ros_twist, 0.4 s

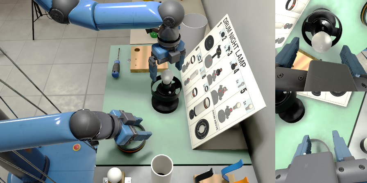R 507 -89 917, 62 34 -71, 49 -87 1, 50. L 594 102 978, 0 0 -100, -88 -47 0, 94. Base. Camera 525 -444 1554, -4 62 -78, 100 1 -5

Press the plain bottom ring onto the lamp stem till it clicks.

right_twist: {linear: {x: 0.000, y: 0.000, z: 0.000}, angular: {x: 0.00, y: 0.00, z: 0.00}}
right_gripper: {position: 0.050}
left_twist: {linear: {x: -0.001, y: 0.001, z: -0.109}, angular: {x: 0.00, y: 0.00, z: 0.00}}
left_gripper: {position: 0.094}
cmd_vel: {linear: {x: 0.000, y: 0.000}, angular: {z: 0.000}}
